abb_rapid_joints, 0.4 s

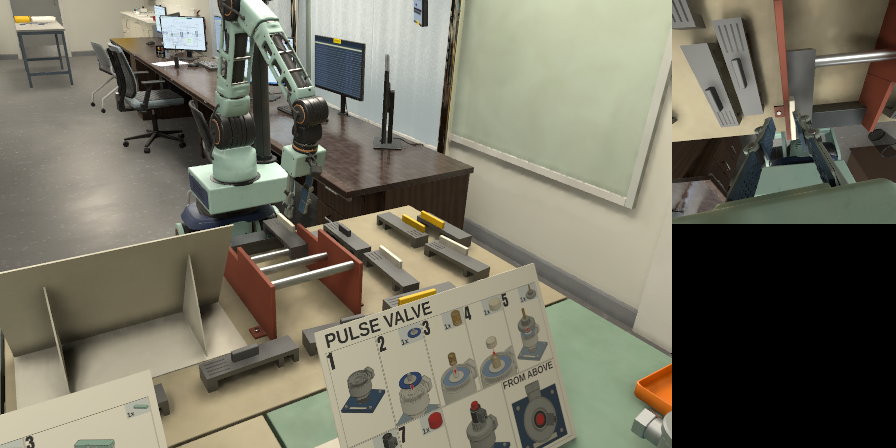R joints -3 10 9 126 0 58 2, 315 67 989, -25 -2 -97, 17 -98 -2, 34. Torso joints 365. Base. Camera 1519 -496 1557, -79 45 -42, 49 87 2
MoveAbsJ [-3.2,10.1,9.2,126.2,0.2,58.3,2.2], vmax, fine, tool0;
g_MoveTo 33.9;
Set_torso [364.9];
Set_base [0.0,0.0,0.0];

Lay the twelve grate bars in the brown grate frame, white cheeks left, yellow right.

MoveAbsJ [-4.8,8.4,13.0,126.2,0.6,57.2,-10.2], vmax, fine, tool0;
